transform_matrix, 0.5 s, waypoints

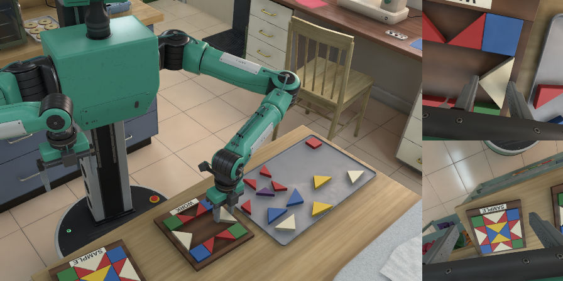R 443 -234 1041, 0 0 -100, 0 100 0, 110. L 563 172 810, 0 0 -100, -12 99 0, 44. Base. Camera 1350 -375 1853, -67 41 -62, 50 86 4
right matrix: -1.000 0.000 -0.002 0.443 0.000 1.000 0.000 -0.234 0.002 0.000 -1.000 1.041; gripper: 0.110
left matrix: -0.992 -0.123 0.003 0.563 -0.123 0.992 -0.002 0.172 -0.003 -0.002 -1.000 0.810; gripper: 0.044
base: 0.000 0.000 0.000

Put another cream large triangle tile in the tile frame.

left matrix: -0.992 -0.123 0.004 0.564 -0.123 0.992 -0.001 0.173 -0.004 -0.002 -1.000 0.807; gripper: 0.059
